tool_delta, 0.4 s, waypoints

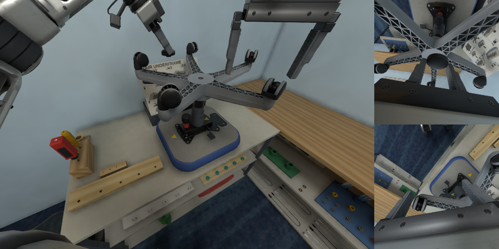R 145 91 253, 0 100 0, -98 0 17, 110. L -66 105 485, 47 87 15, -31 0 95, 45. Base. Head 10 44. Camera 616, 0 69 72, 100 0 0

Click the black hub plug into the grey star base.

R501500500500500500500 L434507538470500449490 B500500500 E505500
